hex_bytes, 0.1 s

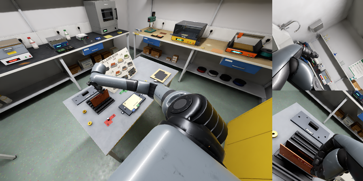R -274 522 474, 17 98 -14, -75 22 62, 0, tips 16 33 124, 23 43 115, 6 45 114, -13 37 59. L -546 212 -264, -20 -15 97, 98 -1 20, 96, tips 17 13 122, 29 -106 123, 6 -107 125, -18 -107 121. Base. Head -44 47. Camera 663, 0 73 68, 100 0 0

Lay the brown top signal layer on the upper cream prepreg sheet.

7EB7AB6F37C98177ECFFF8127FA80280681381280081E81B800800800800800800800800800000800800800800800800800800800800800800800800800800800
